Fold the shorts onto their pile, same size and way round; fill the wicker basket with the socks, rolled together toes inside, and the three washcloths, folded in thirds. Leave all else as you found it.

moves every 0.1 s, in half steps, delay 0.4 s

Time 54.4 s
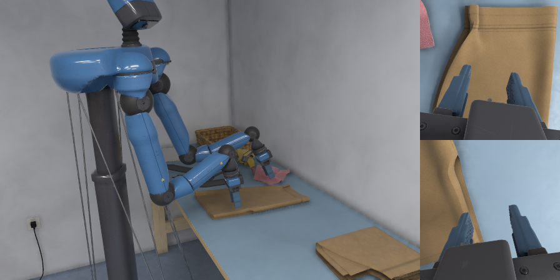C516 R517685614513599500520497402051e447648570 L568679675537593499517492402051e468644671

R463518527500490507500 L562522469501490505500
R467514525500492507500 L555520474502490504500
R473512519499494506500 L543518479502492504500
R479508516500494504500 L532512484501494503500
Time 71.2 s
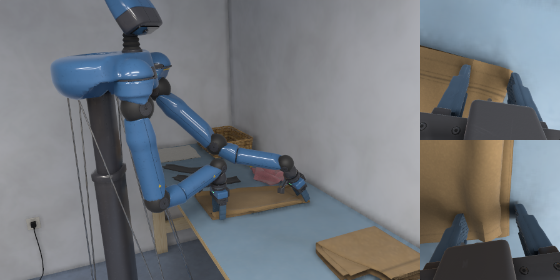C516 R500702624497600506537506407066e442654568 L601698653543585531543511410052e500627653

hold
R502502501 L502506501498500499500
R500504500 L502512501
R500504500 L502514501497500501500
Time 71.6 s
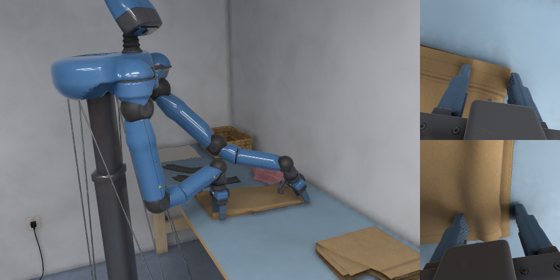C516 R500702624498600506537506407066e442654568 L600698653543585531543511410052e500628653

R500504500 L502512501
L499508502
hold
hold
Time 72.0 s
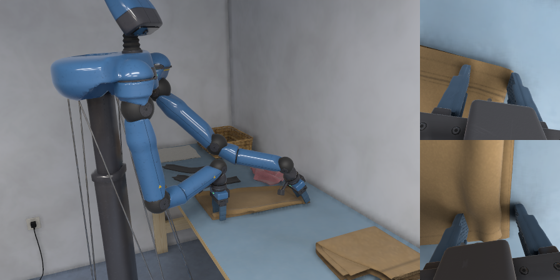C516 R500703624497600506537506407066e442654568 L601700653543585531543510410052e501628653

R501504503500500500494 L498508503502500501494
R500504504500500500487 L497508505502498501490
R498504508502500501500 L496508507503498502500
R497504510502500501480 L497508510504498505490
R496504511504500500500 L497508510504498505490
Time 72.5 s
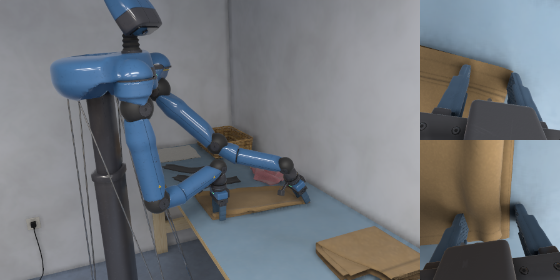C516 R500703624498600506537506407066e442654568 L601700653544585530543510410052e501627653

R497504510503502502490 L497508510503498502490
R498504508502502501490 L495508509505498503500
R498504508502500501490 L495508509505496503490
R497506505503500502495 L495506509505496503493
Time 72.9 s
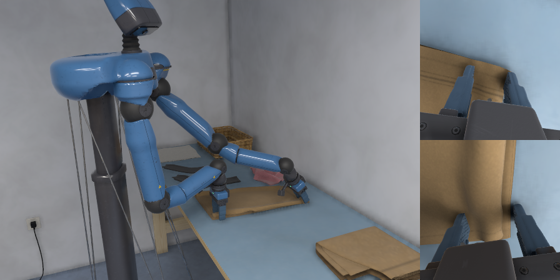C516 R499703625498600506537507408055e442654568 L601700654543585532544511411042e502626653

R498506508505500503490 L495506509507496504490
R496504507503500502500 L495508509
R497506505503500502490 L495508509505498503490
R496506507 L494508510
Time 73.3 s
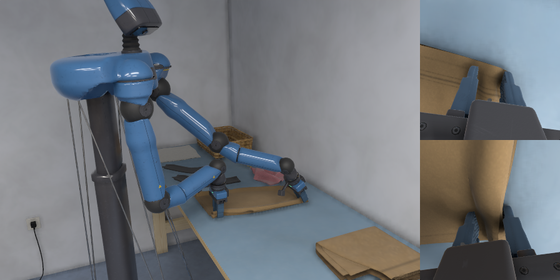C516 R499703627497600509537509407036e442654568 L600700655541584535545514412033e503625653

R496508507500500500493 L494510510
R496508507 L494510510
R496508507499498502493 L497510510499500502490
R495506509499498502493 L497506510499500502490
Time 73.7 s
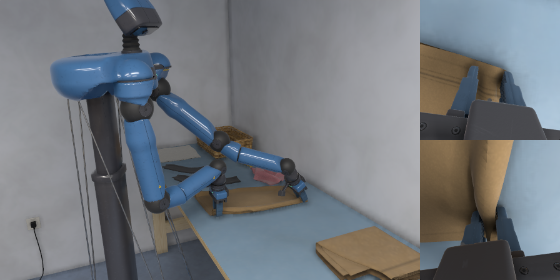C516 R498702629496599513537513408018e442654568 L600700656540583538547517413033e504623652

R496504507499500502495 L497504510501500503492
R495504504499500502495 L498506508502500501493
L499506506500500500495
L498506503500500500495
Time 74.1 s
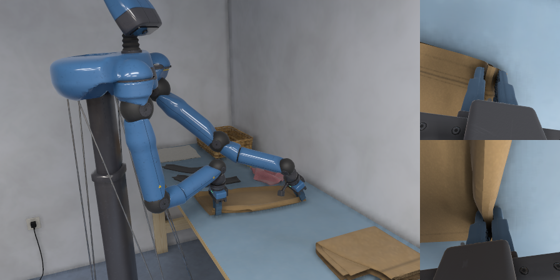C516 R498702630496599513537514408010e443654568 L599700657539584539547518414016e504624653

hold
R497504501 L500504504
R497496501e498492499 L500498504e502492501
R497484501e498480499 L500486504e502478501
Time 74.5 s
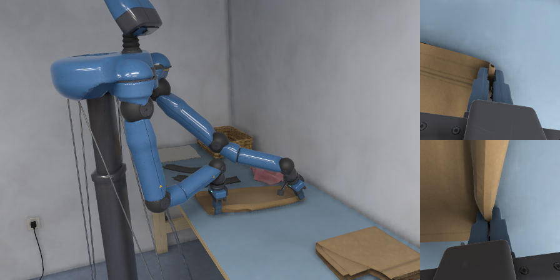C516 R497702631496599513537514408007e443654569 L599700658539584539547518414009e503625653

R497470501e498466499 L501470503e502464501
R498456499e500458500 L500454500e497462501
R498446499e500458500 L500444500e495464501
R498450499e500458500 L500450500e495464501
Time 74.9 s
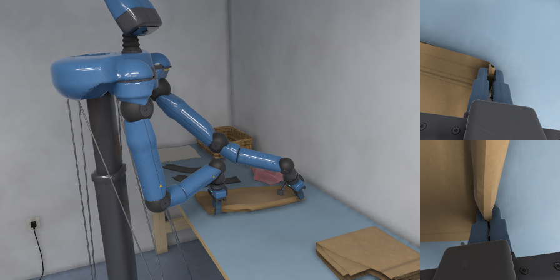C516 R497702631495599513537514408007e443654569 L599700658538584539547519414009e502625653

R498458499e500460500 L500456500e500460500
R498462499e500460500 L500460500e500460500
R500462500e500460500 L500460500e500458500
R500458500e500458500 L500460500e500458500
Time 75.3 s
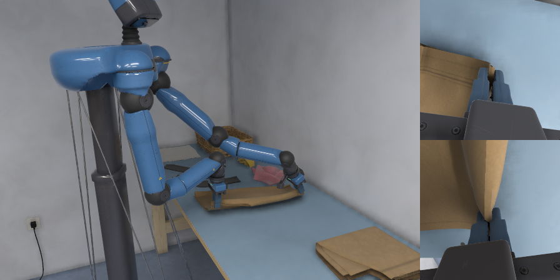C516 R497693631495599513537514408007e443645569 L599691659538584539547518414009e502618653

R498456499e500458500 L500458500e500458500
R498460499e498458499 L500458500e502458501
R498460499e498458499 L500458500e502458501
R500462500e500460500 L500462500e503456499
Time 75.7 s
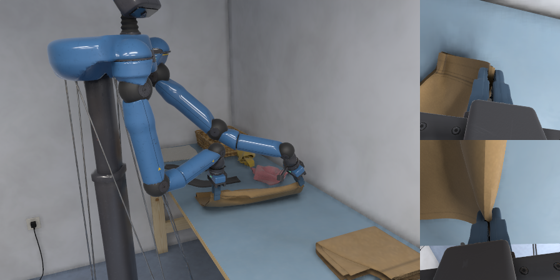C516 R497684631495599513537514408007e443636569 L599682659538584539547519414009e502609653

R500470500e498460499 L500470500e505452499
R500484500e498474499 L500484500e505468499
R498496499
hold
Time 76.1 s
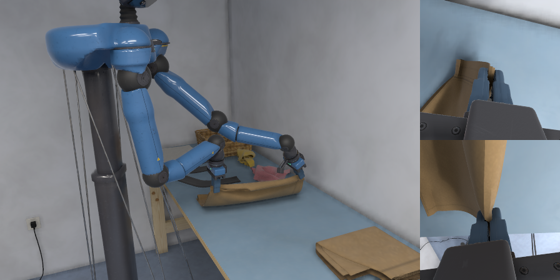C516 R497675631495599513537514408007e443627569 L599673659538584539547519414009e502600653

hold
hold
L500498500
hold
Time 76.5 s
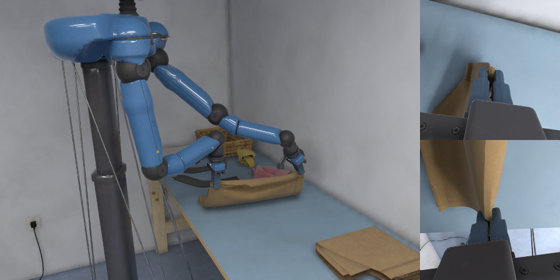C516 R497671631495599513537514408007e443622569 L599669659539584539547519414009e503593653

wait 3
R498488485500494496500 L489488510496494500500
R496476467501486491500 L476474521494488499500
R495468457501480491500 L467466529491484499500
R495466450502476489500 L464462530489482498500
R498464448502476489500 L463462527490482497500
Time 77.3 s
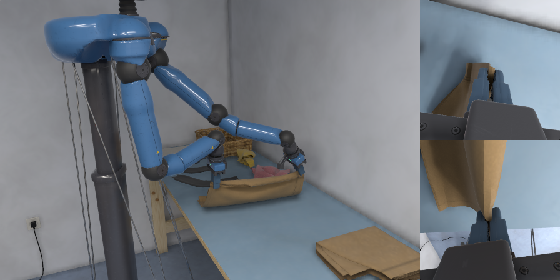C516 R497671631495599513537514408007e443622569 L599669659538584539547519414009e503593653

R503466451501476491500 L462466524492482498500
R508470451500478493500 L467472520492482498500
R511474453497480494500 L470476515493482496500
R513474454495482492500 L470476512493484496500
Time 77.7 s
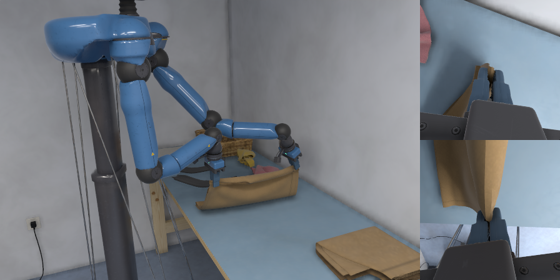C516 R497665622500599513550511414007e437622563 L593662664535586537556512418008e494602658

R514472453493482491500 L466476510493484496500
R513472450493482489500 L467476508494484494500
R515474451493482489500 L466476506496484495500
R515474451493482489500 L466478506496484495500
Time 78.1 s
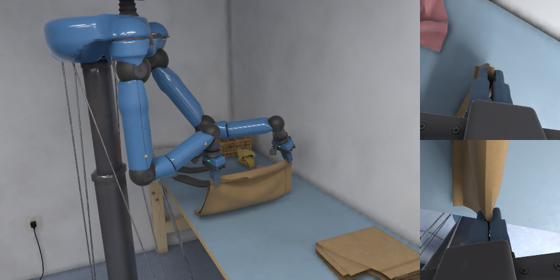C516 R498658612504599513565508424007e433622560 L585656668532588536567506426008e487607660

R517476452493482489500 L467480504496484495500
R519478453493484489500 L468484502494484494500
R519478453493484489500 L468484500494484494500
R518480455494482490500 L467484497496484495500
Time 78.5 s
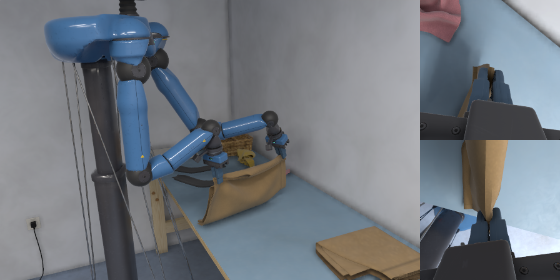C516 R501652601509599510575500434007e431622559 L578651670531588535575500434008e482611662

R519482456494482490500 L467486497497484494500
R522482455494482490500 L466488494497484494500
R525482454493480491500 L463490492497484494500
R529484455491478492500 L461490491495482492500
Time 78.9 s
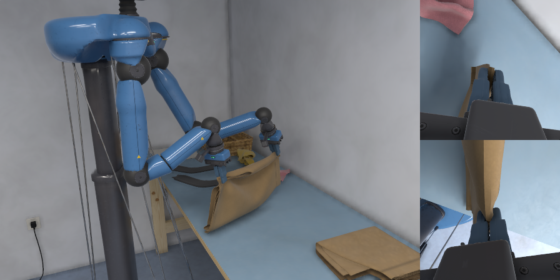C516 R505648590516598506582490444007e428622558 L571647671531588535582494443008e476614662

R531484456489478491500 L458490489495480492500
R535484456489478491500 L457490486496480491500
R537484457489478491500 L457490486496480491500
R537486457489478491500 L456492488496482491500
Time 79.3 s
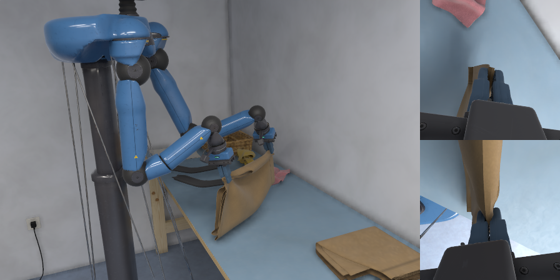C516 R510644580522597505589482457007e428622559 L563645669531588536588488454008e470616662

R535488460488478493500 L459492487497482494500
R534488467490480494500 L462492489499484495500
R532488470491482492500 L467494490499486495500
R526490476492486493500 L475496492499488495500
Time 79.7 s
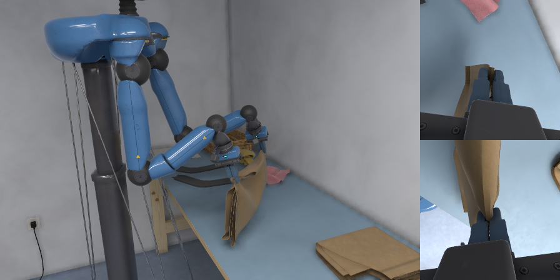C516 R518641571527596502593474475007e432622560 L554643667531587538593481468008e463619662

R517492482494490494500 L480496495499490495500
R508496491 L488496497
hold
hold
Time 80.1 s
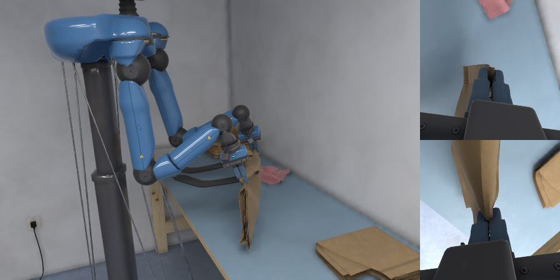C516 R525639563532595499594468492007e437622561 L546641664531586540595475480008e457620663

hold
hold
hold
hold
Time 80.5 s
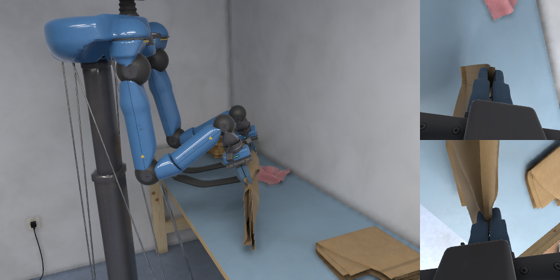C516 R528638560535594499594465497007e438622561 L543641663531586540595473484008e455621663

R498498499
hold
hold
hold
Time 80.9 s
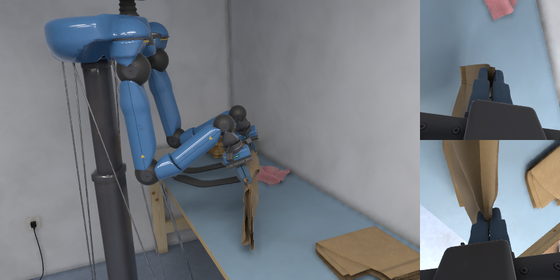C516 R528638561535594499594465497007e438622561 L543641663531586540595473484008e455621663

hold
hold
hold
hold
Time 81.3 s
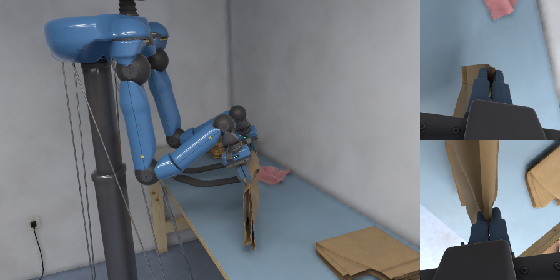C516 R528638560535594499594465497007e438622561 L543641663531586540595473484008e455621663

hold
hold
hold
hold
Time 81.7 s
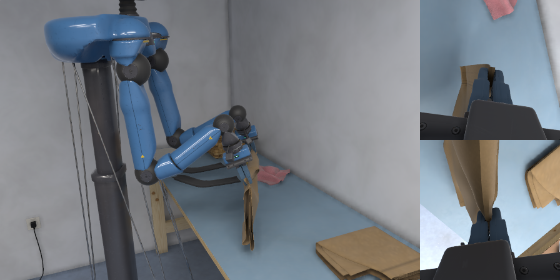C516 R528638560535594499594465497007e438622561 L543641663531586540595473484008e455621663

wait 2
B501498501
B502492505
B504483510
B507473515
B510465520
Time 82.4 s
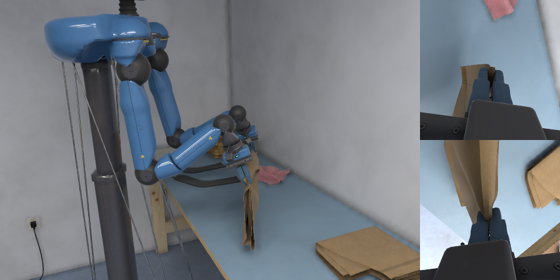C516 R528638560535594499594465497007e438622561 L543641663531586540595473484008e455621663

B512458524
B514451528
B516445531
B517442534
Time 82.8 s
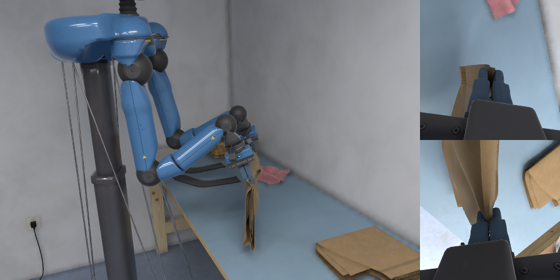C516 R530637558535594499594465499007e441622555 L543641661530586541595473487008e455621657

B518439536
B519436538
B520434539
B519435538
